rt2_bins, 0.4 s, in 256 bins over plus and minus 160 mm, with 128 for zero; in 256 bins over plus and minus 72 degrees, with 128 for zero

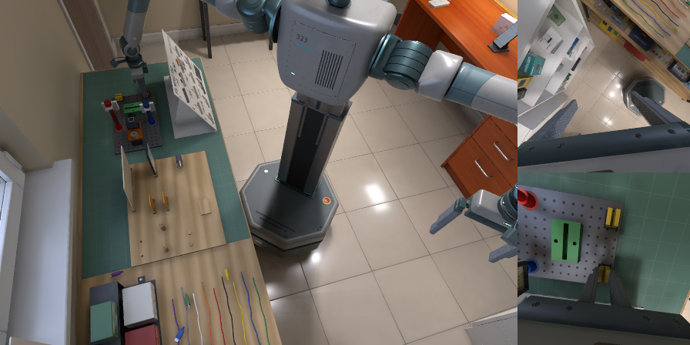R 145 -782 798, 0 -1 -100, -71 -70 0, 23. L 432 535 1217, 0 0 -100, 0 -100 0, 128. Base. Camera 930 214 1928, -49 -23 -84, -48 87 5

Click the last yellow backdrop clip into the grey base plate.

0 128 129 123 128 128 128 255 128 129 128 128 128 128 0 128 128 128
